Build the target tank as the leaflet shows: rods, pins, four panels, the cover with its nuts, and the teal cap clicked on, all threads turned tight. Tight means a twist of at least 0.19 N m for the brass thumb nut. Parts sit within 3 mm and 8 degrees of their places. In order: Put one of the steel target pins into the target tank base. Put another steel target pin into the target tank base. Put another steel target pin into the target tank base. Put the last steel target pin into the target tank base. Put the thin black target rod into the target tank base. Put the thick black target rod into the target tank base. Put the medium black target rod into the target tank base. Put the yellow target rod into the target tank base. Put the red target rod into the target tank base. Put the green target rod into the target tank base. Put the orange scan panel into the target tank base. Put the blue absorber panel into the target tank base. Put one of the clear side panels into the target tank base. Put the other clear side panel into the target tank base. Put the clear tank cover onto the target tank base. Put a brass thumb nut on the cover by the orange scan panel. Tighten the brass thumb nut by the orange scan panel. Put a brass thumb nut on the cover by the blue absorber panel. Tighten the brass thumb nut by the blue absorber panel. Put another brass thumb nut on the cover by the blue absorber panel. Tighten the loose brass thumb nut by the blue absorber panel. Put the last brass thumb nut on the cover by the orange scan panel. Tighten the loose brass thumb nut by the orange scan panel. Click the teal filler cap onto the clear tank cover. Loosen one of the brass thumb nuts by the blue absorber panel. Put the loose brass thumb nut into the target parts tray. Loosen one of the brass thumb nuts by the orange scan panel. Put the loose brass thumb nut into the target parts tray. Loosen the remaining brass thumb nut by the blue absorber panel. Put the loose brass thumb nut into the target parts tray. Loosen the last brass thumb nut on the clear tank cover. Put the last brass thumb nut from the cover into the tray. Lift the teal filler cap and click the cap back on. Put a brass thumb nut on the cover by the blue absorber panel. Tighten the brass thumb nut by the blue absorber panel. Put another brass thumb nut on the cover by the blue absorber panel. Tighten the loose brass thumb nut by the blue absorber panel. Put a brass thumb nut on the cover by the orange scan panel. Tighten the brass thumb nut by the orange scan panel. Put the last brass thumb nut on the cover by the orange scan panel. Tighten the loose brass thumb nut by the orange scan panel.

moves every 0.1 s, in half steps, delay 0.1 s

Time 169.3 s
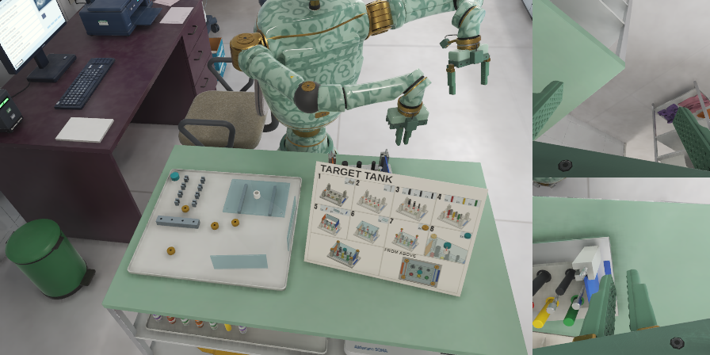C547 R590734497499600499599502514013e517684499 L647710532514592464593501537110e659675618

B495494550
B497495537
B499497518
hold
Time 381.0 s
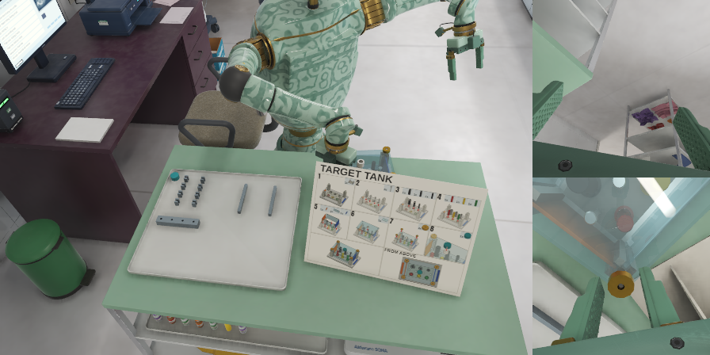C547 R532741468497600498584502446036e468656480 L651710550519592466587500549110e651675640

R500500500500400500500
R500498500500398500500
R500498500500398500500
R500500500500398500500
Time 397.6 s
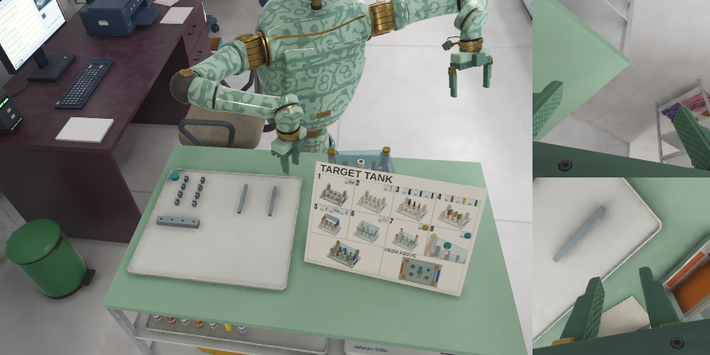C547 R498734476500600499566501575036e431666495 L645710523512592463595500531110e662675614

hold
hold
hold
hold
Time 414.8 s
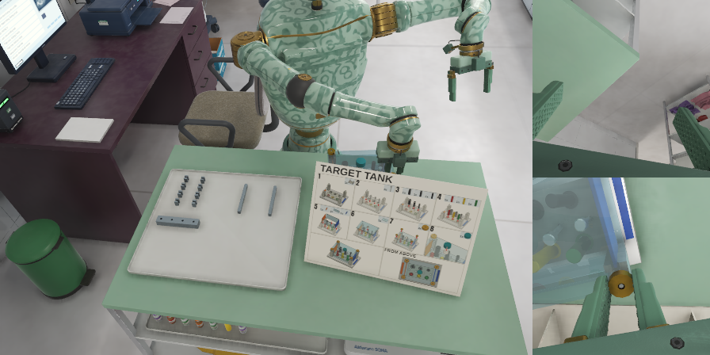C547 R576741466499600499600501503022e512678497 L644710520511592463596500528110e664675607

R499498502500390500500
R499498502500388500500
R499498502500390500500
R499498502500388500500
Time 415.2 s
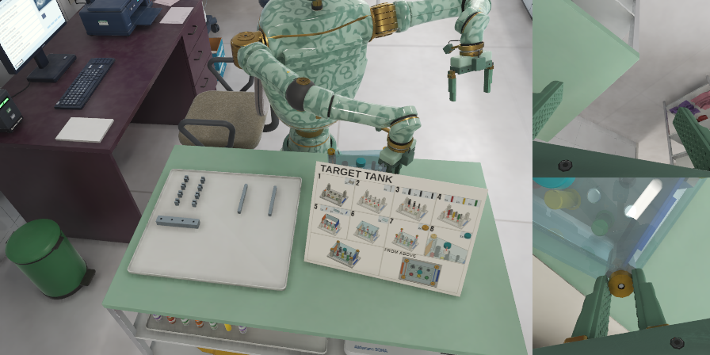C547 R576741466498600500566501575022e511681497 L644710520511592463596500528110e664675607

R499498502498390499500
R499498502498390499500e499508497
R499498502500388500500
R499498502500388500500
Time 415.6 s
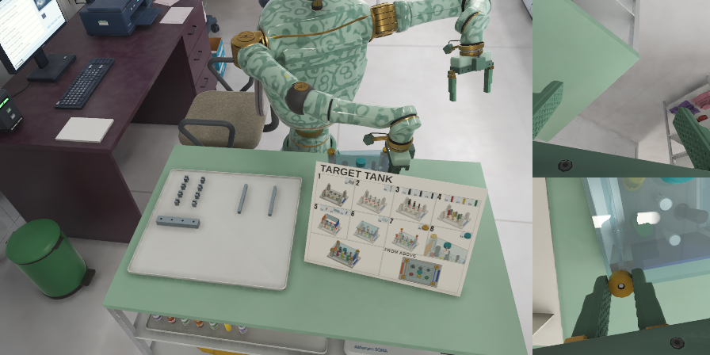C547 R576741466498600499489500599022e511684497 L644710520510592463596500528110e664675607

R499498502500390500500
R499498502500388500500
R499498502500388500500
R499498502500388500500e499504502
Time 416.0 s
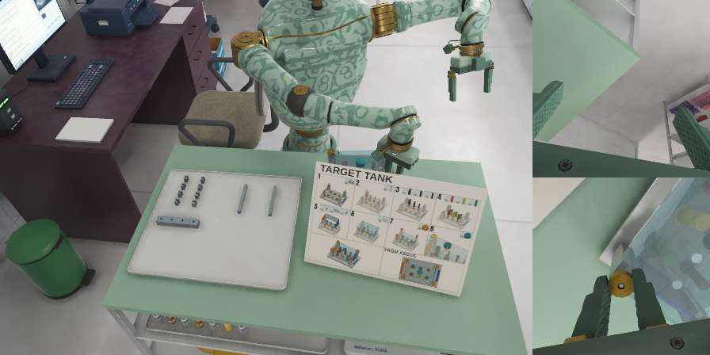C547 R576741466498600500419499559022e511687497 L644710520510592463596500528110e664675607

R499498502500390500500
R499498502500388500500
R499498502500388500500
R499498502500388500500
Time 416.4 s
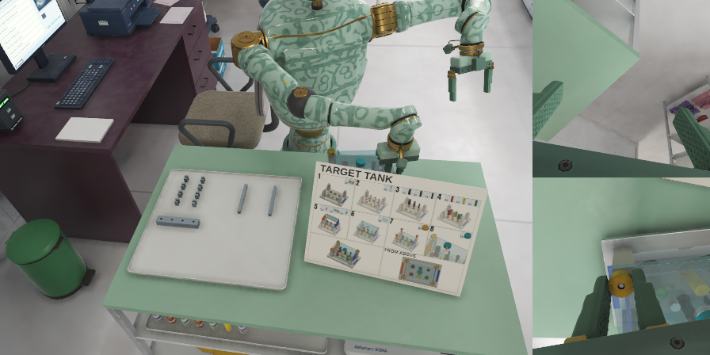C547 R576741466498600500402498480022e512688498 L644710520510592463596500528110e664675607

R499498502500390500500
R499498502500400500500
R499498502501408498500
R499498502501424498500
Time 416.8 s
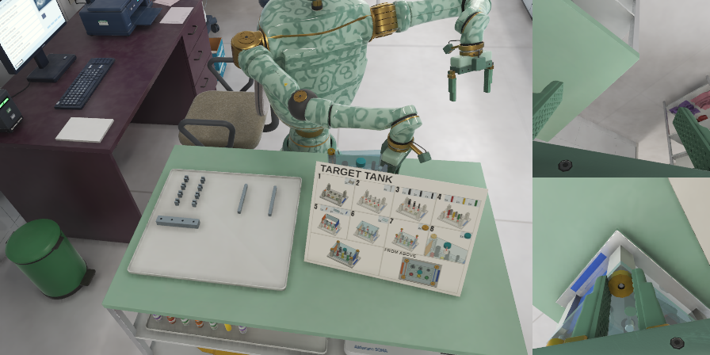C547 R576741466498600499446498416022e512691499 L644710520510592463596500528110e664675607

R499498502500442500500e496498500
R499498502500466500500
hold
hold
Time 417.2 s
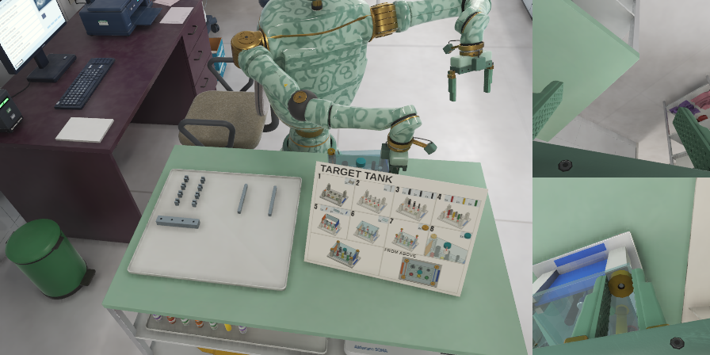C547 R576741466498600499488499401022e512691499 L644710520511592463596500528110e664675607

hold
R499498502500500500514
hold
hold
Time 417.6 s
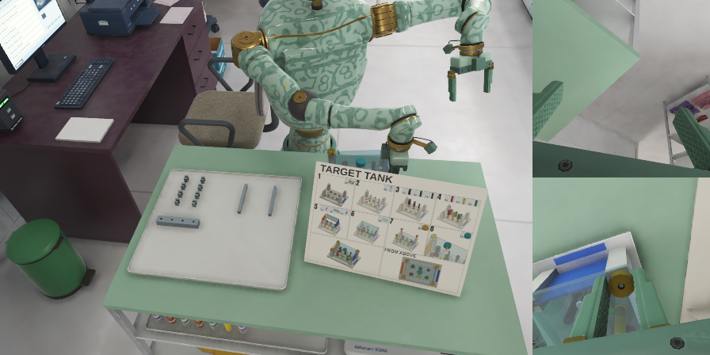C547 R576741466498600499488499401036e512691499 L644710520511592463596500528110e664675607

hold
R498500499500526500500
R498500499500570500500
R499498502500600500500
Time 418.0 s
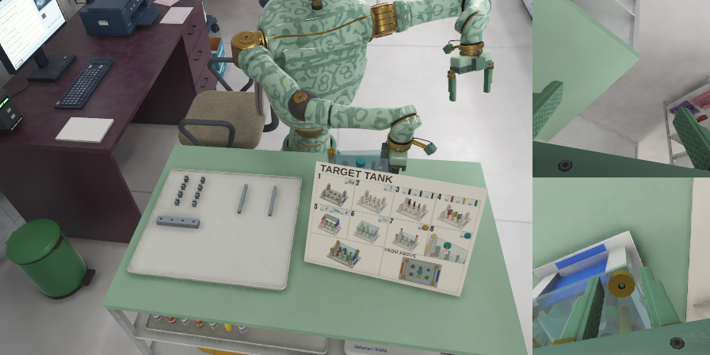C547 R576741466498600499474499403036e512691499 L644710520511592463596500528110e664675607

R499498502500610500500
R500498500500612500500
R500498500500610500500
R499500502500610500500e495486496
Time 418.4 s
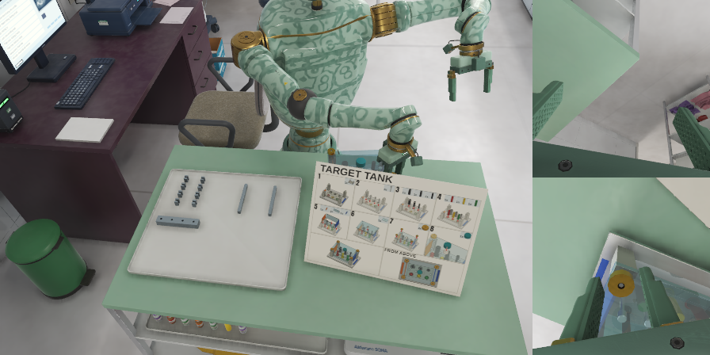C547 R576741466498600499412498453036e512690498 L644710520511592463596500528110e664675607

R499500502500612500500
R499498502500610500500
R499498502500610500500
R500498500500610500500
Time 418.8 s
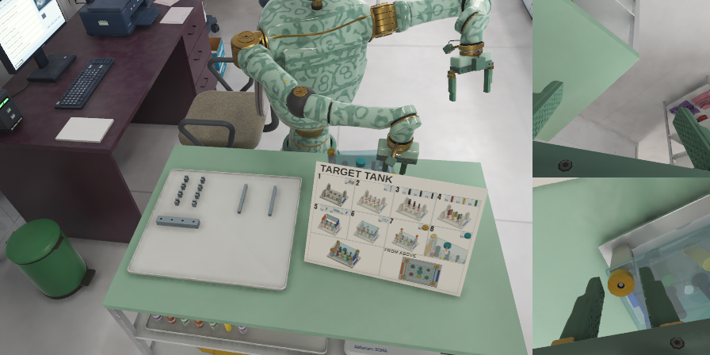C547 R576741466498600499406499534036e511687497 L644710520511592463596500528110e664675607

R499498502500610500500
R499498502500610500500e501484498
R499500502501612498500
R500498500501610498500
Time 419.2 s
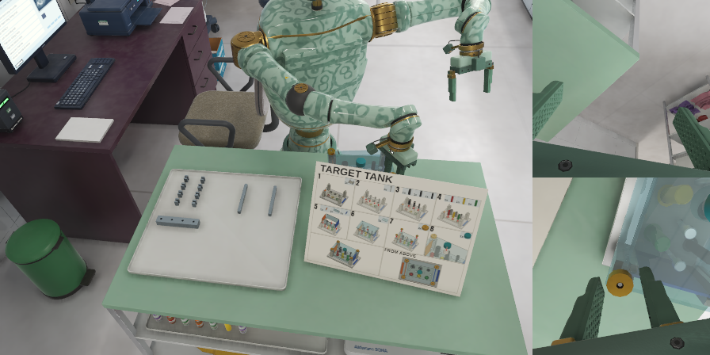C547 R576741466498600499461500592036e511685497 L644710520511592463596500528110e664675607

R497498501502612501500
R499498502502612501500
R500498500500612500500e502482501
R499500502500612500500
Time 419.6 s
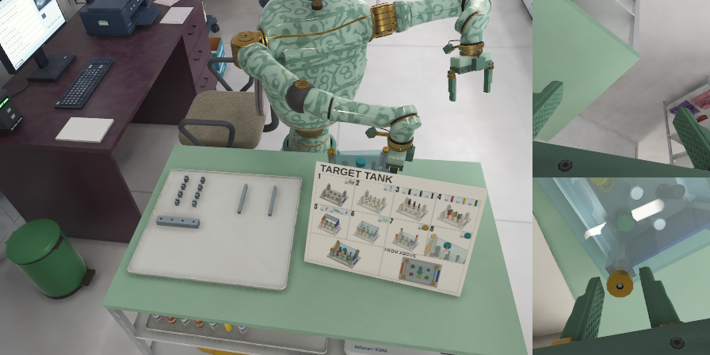C547 R576741467498600499542501591036e511683497 L644710520511592463596500528110e664675607

R499498502500610500500
R499498502501610498500
R500498500501610498500
R499500502502608501500e504482506
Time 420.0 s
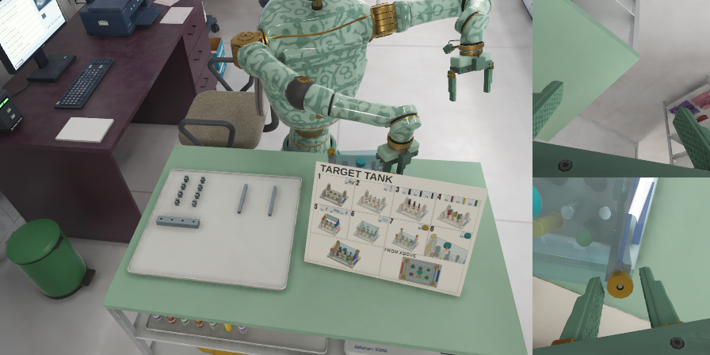C547 R576741466499600499596501529036e511679497 L644710520511592463596500528110e664675607

R499500502502604501500
R500498500500596500500
R500498500500582500500
R500498500500566500500
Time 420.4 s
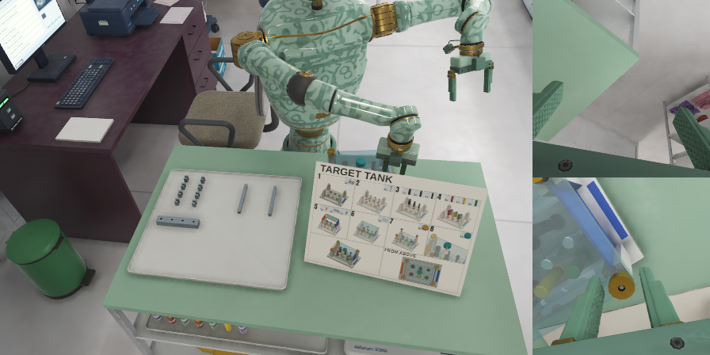C547 R576741466498600500590501457036e512676498 L644710520511592462596500528110e664675607

R499498502500548500500
R497500501500530500500
hold
hold
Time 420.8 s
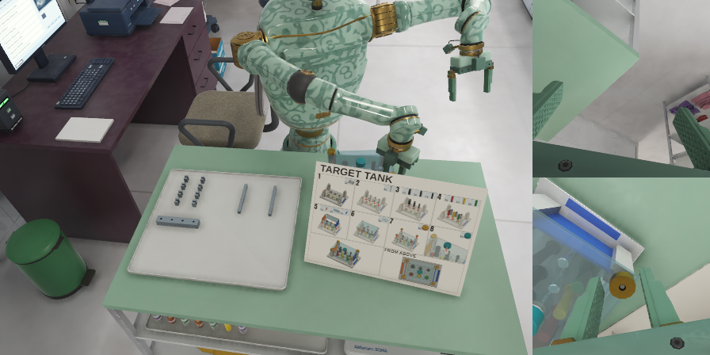C547 R576741466498600500572501431036e512675498 L644710520511592463596500528110e664675607

hold
R499498502500500500464
hold
hold
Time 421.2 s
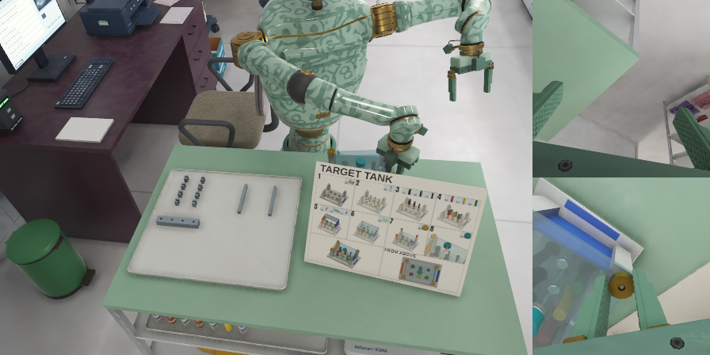C547 R576741466498600500572501431023e512675498 L644710520510592463596500528110e664675607

hold
R497498501500476500500
R498498499498432499500
R496498498498402499500e498508495
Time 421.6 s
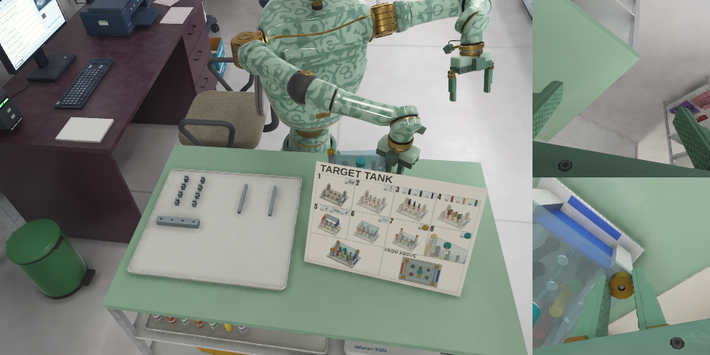C547 R576741466498600500581501441022e512675498 L644710520510592463596500528110e664675607

R498498499500394500500
R498498499500394500500
R499498497500394500500
R499498497498392499500
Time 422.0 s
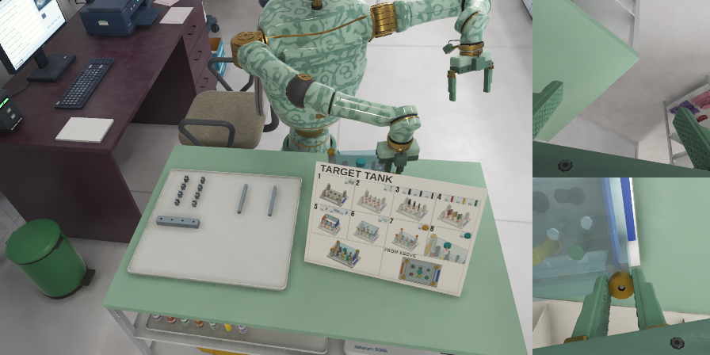C547 R576741467498600500599502516022e512678498 L644710520510592462596500528110e664675607

R501498498498394499500
R501498498500392500500e499508502
R501498498500392500500
R503498499500392500500
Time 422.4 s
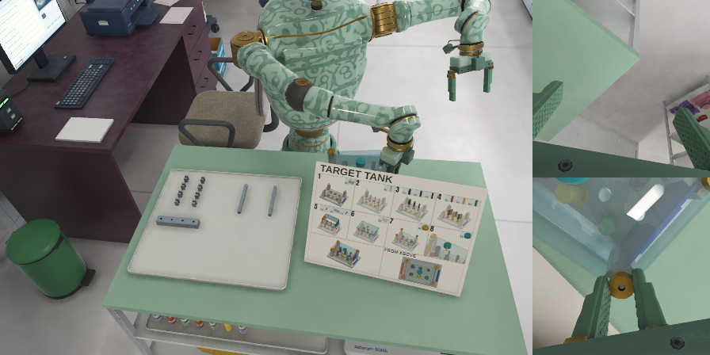C547 R576741466498600500557502582022e511681497 L643710520511592462596500528110e664675607

R503498499500392500500
R502498501499392497500
R502498501499394497500
R504498502500392500500e503506503
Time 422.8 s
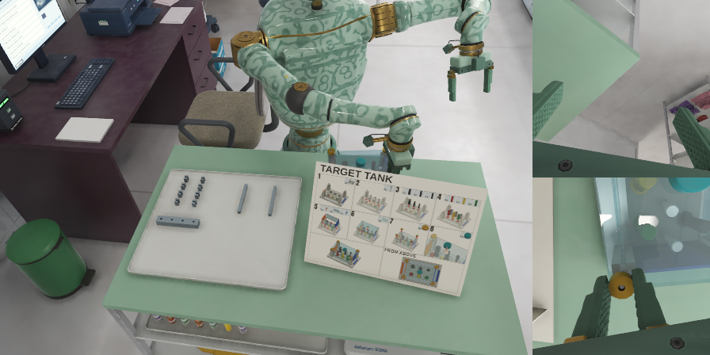C547 R576741466498600499480500598022e511684497 L644710520510592463596500528110e664675607

R503498503500392500500
R503498503500394500500
R503498503501392498500
R502498505501392498500
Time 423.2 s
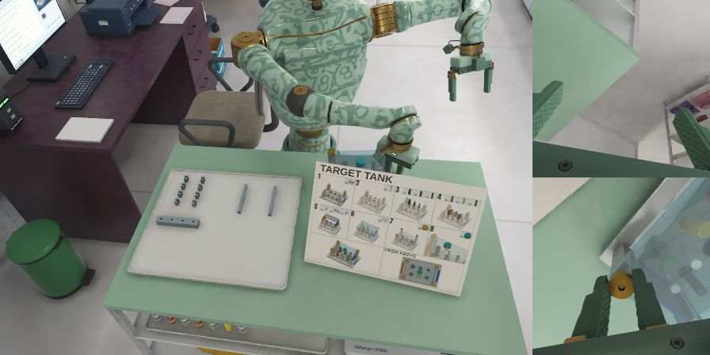C547 R576741466498600499416499554022e511686497 L644710520511592463596500528110e664675607

R500498504500392500500
R500498504500392500500
R500498504500394500500e499502502
R499498506500392500500
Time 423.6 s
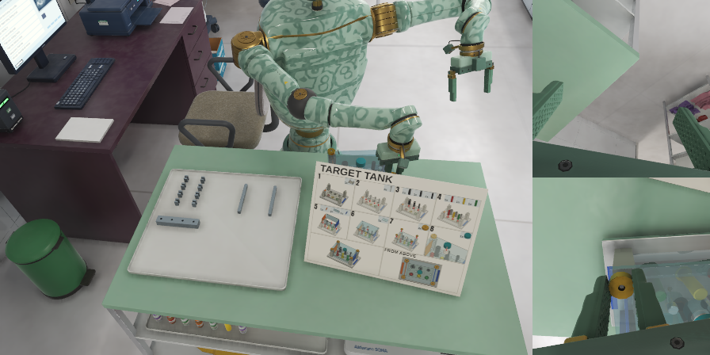C547 R576741466498600499403498476022e512689498 L644710520510592463596500528110e664675607

R498498506500392500500
R498498506500396500500
R498498506500406500500
R497498503500418500500
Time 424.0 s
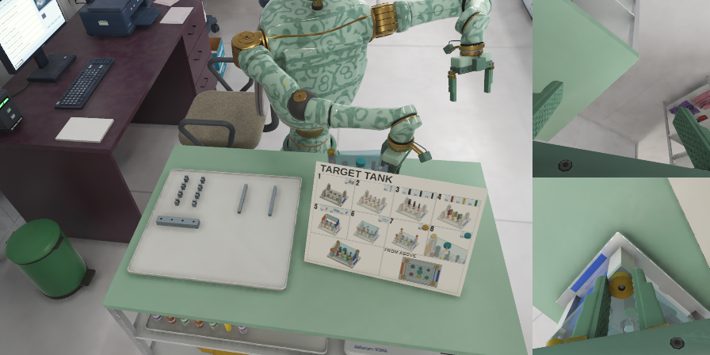C547 R577741466499600499448498415022e512690498 L644710520510592463596500528110e664675607

R497498503500432500500
R497498503500454500500
hold
hold
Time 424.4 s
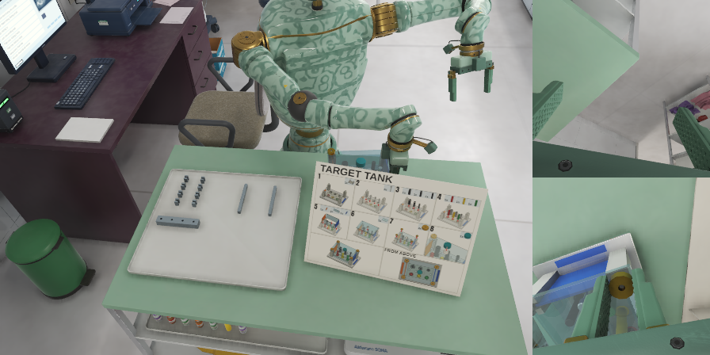C547 R577741466499600499488499401022e512692499 L644710520510592463596500528110e664675607

hold
R495498502499500502514
hold
hold
hold
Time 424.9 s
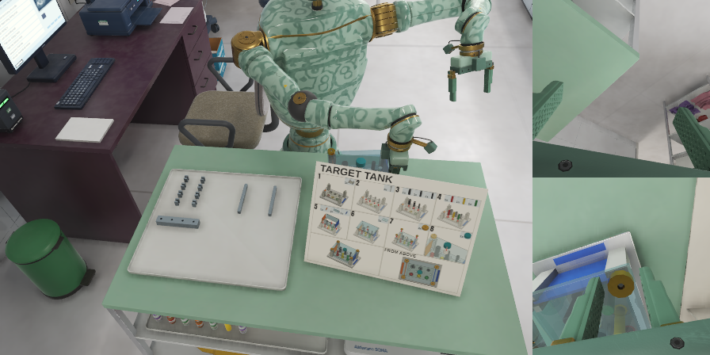C547 R576741466498600499489499401036e512692499 L644710520510592463596500528110e664675607

R502500501500526500500
R502498501500570500500
R499498502501600498500
R499500502501610498500e494486493
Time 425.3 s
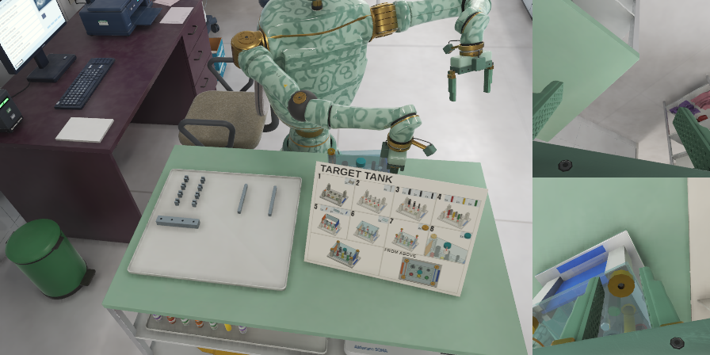C547 R576741466498600499465498406036e512691499 L644710520510592463596500528110e664675607

R499500502502610501500
R500498500502612501500
R499498502500612500500
R497498501500610500500
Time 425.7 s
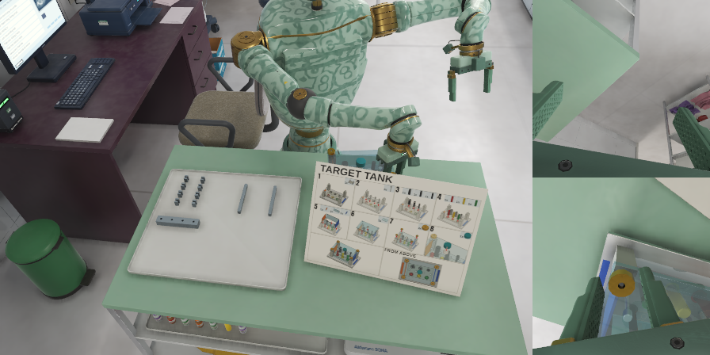C547 R576741466499600500407499462036e512689498 L644710520511592463596500528110e664675607

R500498500500610500500
R500498500500612500500
R499498502500610500500
R499498502500610500500e499482497
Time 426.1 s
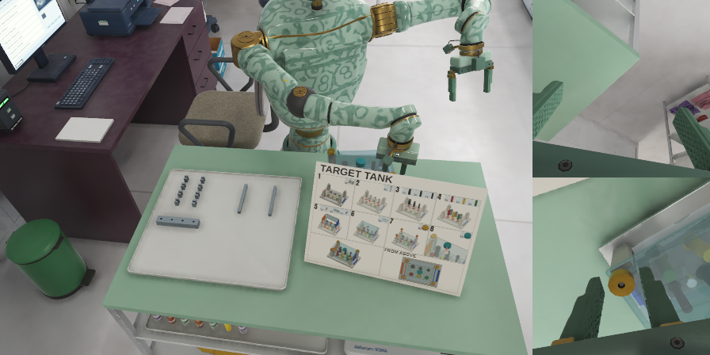C547 R576741466499600499410499543036e511687497 L644710520511592463596500528110e664675607

R499500502502610501500
R499500502502610501500
R499498502500612500500
R500498500500612500500
